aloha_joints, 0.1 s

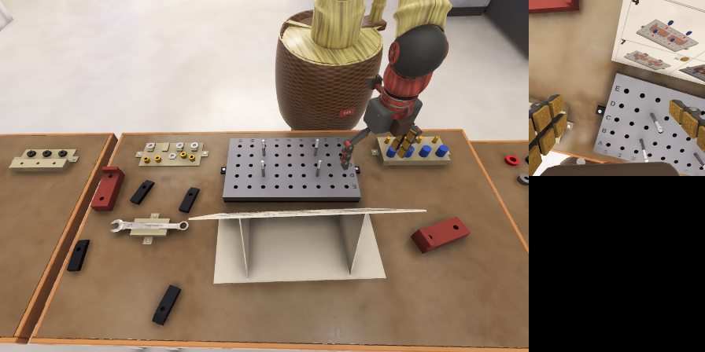R joints 16 10 32 101 0 38 -16, 521 -136 172, 0 0 -100, 0 -100 0, 132. Torso joints 323. Base. Camera 858 -497 709, -57 15 -81, 31 95 -4
[0.272, 0.177, 0.552, 1.754, 0.001, 0.656, -0.273, 1.00, 0.323, 0.000, 0.000, 0.000]

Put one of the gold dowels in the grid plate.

[0.265, 0.169, 0.557, 1.766, 0.001, 0.648, -0.266, 1.00, 0.323, 0.000, 0.000, 0.000]
